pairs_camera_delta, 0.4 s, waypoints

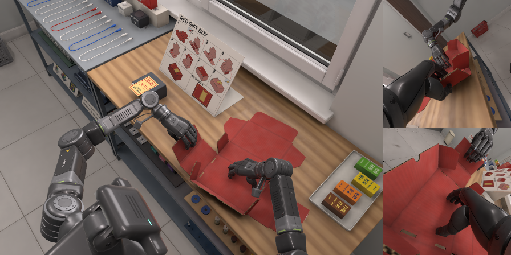R 192 208 1240, 3 58 81, -80 -47 37, 84, tips 15 -4 124, 21 95 125, 4 95 125, -13 96 122, -28 96 107. L -26 70 1267, 32 70 63, -75 -22 63, 10, tips 16 -40 120, 21 -61 123, 4 -70 124, -12 -69 122, -28 -71 109. Base. Camera 1115, -1 -63 -78

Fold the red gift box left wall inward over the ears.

R: position x=+1 y=+11 z=+9 rotation rx=-0.7 ry=+0.2 rz=-0.2 grip=-2 thumb thumb_x=+0 thumb_y=+2 thumb_z=+0 index index_x=+0 index_y=-1 index_z=+0 middle middle_x=+0 middle_y=+1 middle_z=+1 ring ring_x=+0 ring_y=+0 ring_z=+0 little little_x=+0 little_y=+2 little_z=+0 | L: position x=+0 y=+6 z=+9 rotation rx=+3.1 ry=-3.6 rz=+2.4 grip=-10 thumb thumb_x=+1 thumb_y=-15 thumb_z=-6 index index_x=+0 index_y=+8 index_z=-2 middle middle_x=+0 middle_y=+4 middle_z=-1 ring ring_x=+0 ring_y=+0 ring_z=+0 little little_x=+0 little_y=+0 little_z=+0 | base forward=+0 left=+0 turn_left=+0.0
